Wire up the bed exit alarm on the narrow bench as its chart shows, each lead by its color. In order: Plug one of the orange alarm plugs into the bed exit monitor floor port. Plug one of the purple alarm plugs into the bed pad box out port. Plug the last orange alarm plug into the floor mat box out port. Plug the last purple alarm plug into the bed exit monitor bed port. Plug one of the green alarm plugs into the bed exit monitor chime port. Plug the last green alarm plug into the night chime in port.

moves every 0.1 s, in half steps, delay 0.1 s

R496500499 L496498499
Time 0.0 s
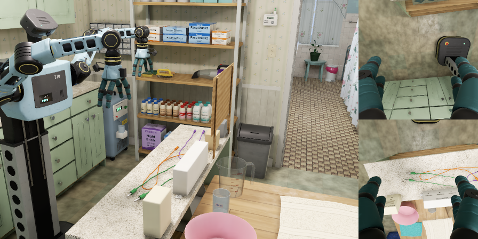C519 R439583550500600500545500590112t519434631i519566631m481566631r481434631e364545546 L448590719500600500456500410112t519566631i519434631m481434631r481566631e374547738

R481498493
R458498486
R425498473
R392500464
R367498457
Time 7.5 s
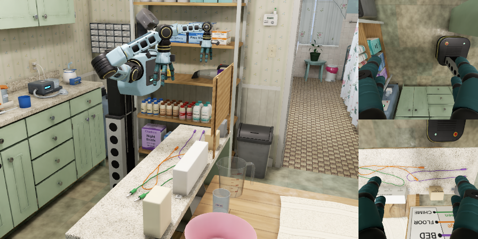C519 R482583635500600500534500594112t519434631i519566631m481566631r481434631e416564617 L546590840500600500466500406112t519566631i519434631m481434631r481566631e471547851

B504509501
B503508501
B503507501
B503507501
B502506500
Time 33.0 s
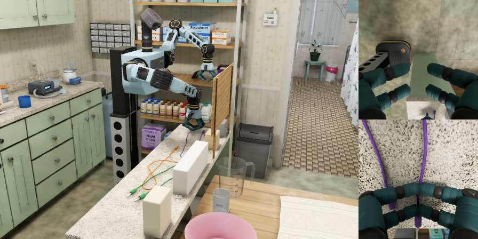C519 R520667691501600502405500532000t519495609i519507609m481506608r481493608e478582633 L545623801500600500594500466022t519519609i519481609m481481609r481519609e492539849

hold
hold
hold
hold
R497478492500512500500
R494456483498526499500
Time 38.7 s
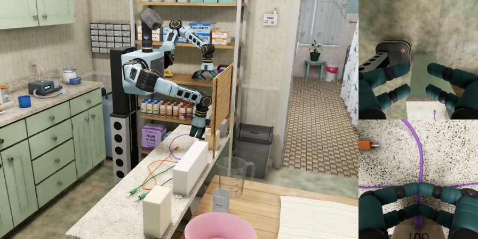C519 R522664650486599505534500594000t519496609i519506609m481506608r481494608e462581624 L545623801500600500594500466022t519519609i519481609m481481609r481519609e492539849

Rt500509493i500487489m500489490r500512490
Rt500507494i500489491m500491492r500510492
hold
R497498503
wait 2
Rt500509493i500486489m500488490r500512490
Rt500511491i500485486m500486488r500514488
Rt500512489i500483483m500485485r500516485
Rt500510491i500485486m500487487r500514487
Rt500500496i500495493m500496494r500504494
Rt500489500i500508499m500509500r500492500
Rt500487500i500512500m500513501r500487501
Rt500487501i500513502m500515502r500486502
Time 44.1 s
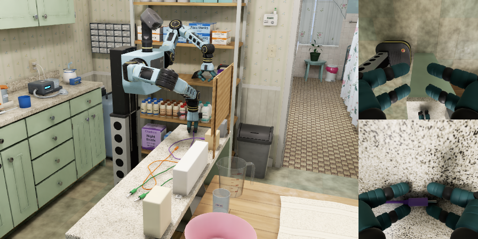C519 R518673697501600500510500599022t519481609i519519609m481519609r481481609e484583638 L545623801500600500594500466022t519519609i519481609m481481609r481519609e492539849

R451496511500486500500
R469478507
R485456501499494502500
R494426487499492502500
R495408468499484502500e458446471
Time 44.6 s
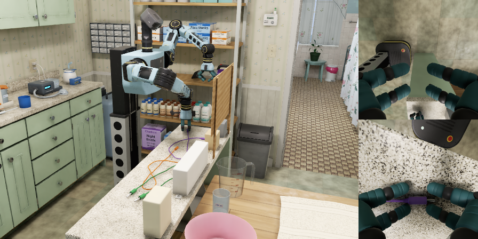C519 R509670699501600500501500600022t519481609i519519609m481519609r481481609e482581636 L545623801500600500594500466022t519519609i519481609m481481609r481519609e492539849

R489416435500464500500
R479438400500446500500
R469466374500430500500
R466486360500424500500
R465496358501420498500
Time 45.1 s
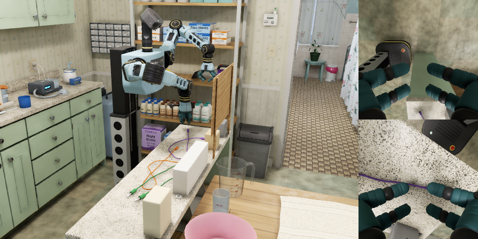C519 R507656685501600500476500597022t519481609i519519609m481519609r481481609e466574626 L545623801500600499594500466022t519519609i519481609m481481609r481519609e493539849

R466500356499418497500
R464502355498418499500
R464504355498420499500
R463512357498424499500
R466524362498430499500
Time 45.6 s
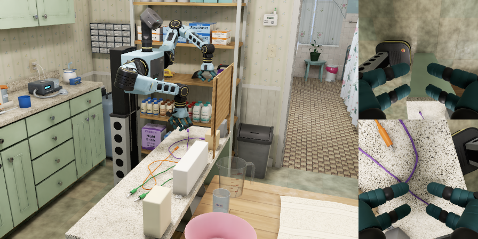C519 R501656657502600502428500570022t519481609i519519609m481519609r481481609e436579619 L545623801500600500594500466022t519519609i519481609m481481609r481519609e493539849

R468544378498446499500
R474558402497464501500
R480560430497480501500
R488550454
R492532476
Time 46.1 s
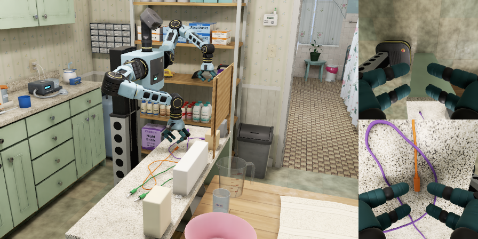C519 R496664634501600503409500540022t519481609i519519609m481519609r481481609e424584620 L545623801500600500594500466022t519519609i519481609m481481609r481519609e493539849

R495514490
hold
hold
hold
hold
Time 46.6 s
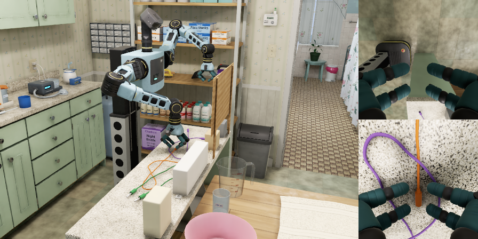C519 R495668631501600502408500539022t519481609i519519609m481519609r481481609e424585620 L545623801500600500594500466022t519519609i519481609m481481609r481519609e493539849

hold
hold
R499498502
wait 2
R504506517
R508514529e520504499
R508526529e524504499
R506530517e522506498
R498524499e509504499
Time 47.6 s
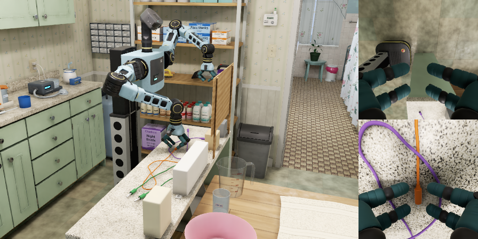C519 R496670634501600502408500539022t519481609i519519609m481519609r481481609e426585619 L545623801500600500594500466022t519519609i519481609m481481609r481519609e493539849

R491514484
R486506471
R483500466
R483500466
R484498470
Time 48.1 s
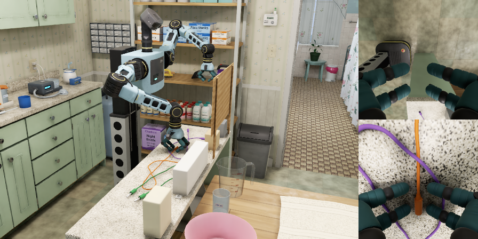C519 R495673631501600502408500539022t519481609i519519609m481519609r481481609e426586619 L545623801500600500594500466022t519519609i519481609m481481609r481519609e493539849

R488500480
hold
hold
R498498499
hold
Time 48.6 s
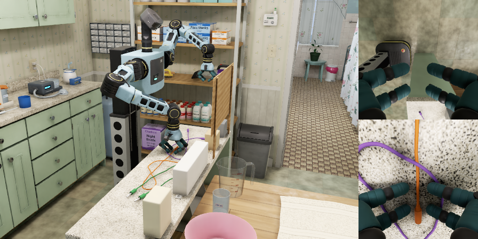C519 R493673627501600502408500539022t519481609i519519609m481519609r481481609e423586620 L545623801500600500594500466022t519519609i519481609m481481609r481519609e493539849

hold
R498502499
R499506497t500505500i500495500m500495500r500505500
hold
R498506499t500505500i500495500
Rt500505500i500495500m500495500r500505500
Rt500504500m500495500r500505500
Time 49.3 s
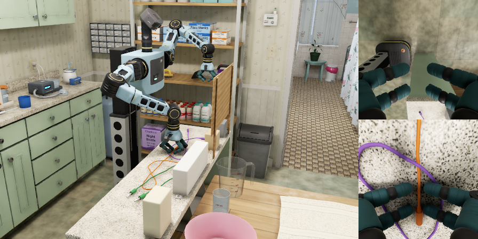C519 R493674627501600502408500539012t519486608i519514608m481515609r481485609e424586620 L545623801500600500594500466022t519519609i519481609m481481609r481519609e493539849

Rt500504501i500496501r500505500
Rt500504501i500496501m500495500r500505500
Rt500504501i500496501m500496500r500505500
Rt500504501i500496501m500500501r500500501
Rt500504501i500496501m500501500r500499500
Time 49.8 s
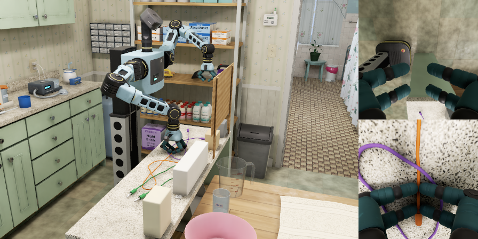C519 R493674627501600502408500539000t519493608i519508608m481509609r481491609e424586620 L545623801500600500594500466022t519519609i519481609m481481609r481519609e493539849

Rt500505501i500495501
Rt500505500i500495500
Rt500503498i500495497m500494497r500506497
Rt500509491i500486488m500485489r500515489
Rt500512487i500481481m500481483r500519483
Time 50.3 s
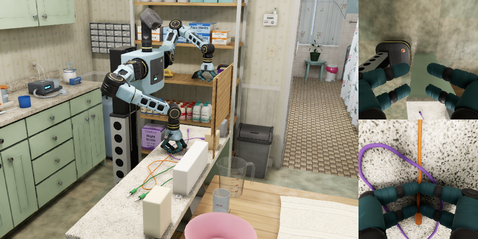C519 R493673627501600502408500539000t519495610i519508610m481509608r481492609e424586620 L545623801500600500594500466022t519519609i519481609m481481609r481519609e493539849

Rt500510491i500484486m500486488r500515488
R497502501i500485488m500488490r500513490
R497496501i500485487
R497488501i500484487m500487489r500513489
R497478501t500510491i500484486m500486488r500514488
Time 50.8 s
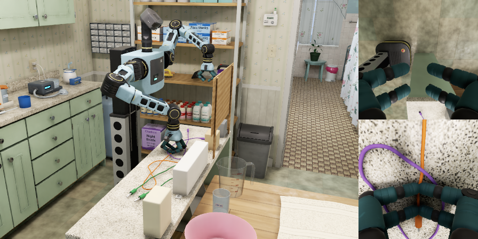C519 R493673626501600502408500539000t519495608i519507609m481507607r481494607e424586620 L545623801500600500594500466022t519519609i519481609m481481609r481519609e493539849

R497468501
R497464501t500508494i500487490m500489492r500511492
R499462502t500507495i500489491m500491493r500509493
R499472502i500489492
Rm500491493
